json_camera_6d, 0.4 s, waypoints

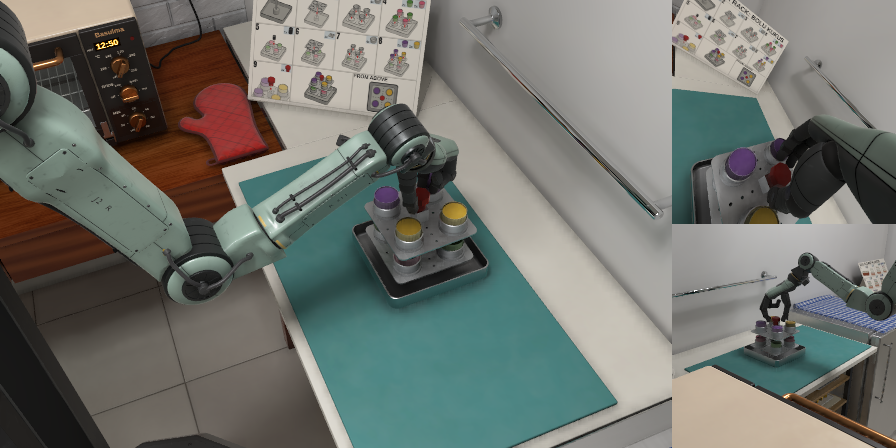R 148 -53 1272, 7 69 72, 50 -65 58, 42, tips 19 26 149, 31 86 150, 8 87 150, -14 48 80. Camera 1866, -6 -69 -72
{"arm": {"position": [0.148, -0.053, 1.272], "rotation": [-0.863, -0.322, 0.390, 0.501, -0.646, 0.577], "gripper": 0.042, "thumb": [0.019, 0.026, 0.149], "index": [0.031, 0.086, 0.150], "middle": [0.008, 0.087, 0.150], "ring": [-0.014, 0.048, 0.080]}}

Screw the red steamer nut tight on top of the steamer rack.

{"arm": {"position": [0.149, -0.053, 1.273], "rotation": [-0.992, 0.119, -0.033, -0.109, -0.715, 0.690], "gripper": 0.042, "thumb": [0.020, 0.025, 0.149], "index": [0.031, 0.087, 0.150], "middle": [0.008, 0.087, 0.150], "ring": [-0.014, 0.049, 0.079]}}
